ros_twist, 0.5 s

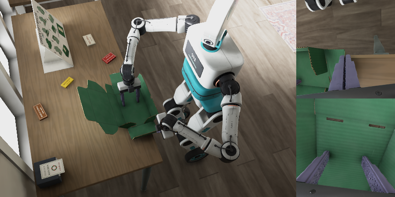R 478 -42 17, 0 23 -97, -100 -2 0, 80. L 394 216 77, 2 -30 -95, -2 95 -30, 2. Base. Camera 754 818 1514, -22 -48 -85, -94 33 6

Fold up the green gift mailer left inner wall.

right_twist: {linear: {x: 0.000, y: 0.000, z: 0.000}, angular: {x: 0.00, y: 0.00, z: 0.00}}
right_gripper: {position: 0.080}
left_twist: {linear: {x: 0.003, y: -0.124, z: 0.083}, angular: {x: 1.14, y: 0.01, z: -0.01}}
left_gripper: {position: 0.000}
cmd_vel: {linear: {x: 0.000, y: 0.000}, angular: {z: 0.000}}
